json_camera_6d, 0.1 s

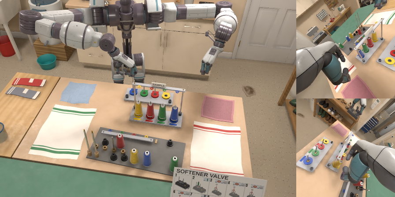R -137 -138 1663, -13 75 65, 98 21 -5, 14, tips 24 34 133, 26 82 135, 9 55 93. L 357 -164 1670, -1 72 69, 54 -58 61, 15, tips 24 -33 134, 26 -82 136, 8 -55 93. Base. Camera 1372, 1 -72 -69
{"right": {"position": [-0.137, -0.138, 1.663], "rotation": [0.171, -0.629, 0.759, 0.977, 0.207, -0.049], "gripper": 0.014, "thumb": [0.024, 0.034, 0.133], "index": [0.026, 0.082, 0.135], "middle": [0.009, 0.055, 0.093]}, "left": {"position": [0.357, -0.164, 1.670], "rotation": [-0.840, -0.382, 0.385, 0.543, -0.579, 0.609], "gripper": 0.015, "thumb": [0.024, -0.033, 0.134], "index": [0.026, -0.082, 0.136], "middle": [0.008, -0.055, 0.093]}, "base": [0.000, 0.000, 0.000]}

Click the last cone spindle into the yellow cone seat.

{"right": {"position": [-0.163, -0.097, 1.634], "rotation": [0.264, -0.610, 0.747, 0.955, 0.276, -0.112], "gripper": 0.015, "thumb": [0.024, 0.034, 0.133], "index": [0.026, 0.082, 0.135], "middle": [0.009, 0.055, 0.093]}, "left": {"position": [0.357, -0.163, 1.670], "rotation": [-0.840, -0.383, 0.384, 0.543, -0.580, 0.608], "gripper": 0.015, "thumb": [0.024, -0.033, 0.133], "index": [0.025, -0.082, 0.135], "middle": [0.008, -0.055, 0.093]}, "base": [0.000, 0.000, 0.000]}
